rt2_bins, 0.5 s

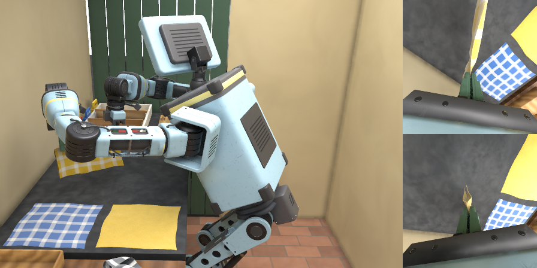R 417 154 998, 3 10 -99, -75 66 4, 2. L 540 308 998, 0 0 -100, -75 66 0, 2. Base. Camera -386 1337 1569, 33 -87 -36, -93 -36 3

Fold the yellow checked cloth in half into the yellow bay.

0 128 128 128 128 128 128 250 128 128 128 128 128 128 249 122 112 119
